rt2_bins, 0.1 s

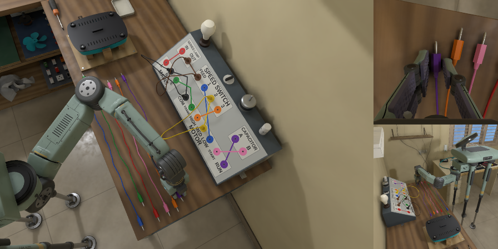R 654 -204 23, 4 -24 -97, -99 -16 0, 21. Base. Camera 531 -303 1008, 26 31 -91, 88 -46 10

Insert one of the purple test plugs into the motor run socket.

0 128 128 127 128 128 128 238 128 128 128
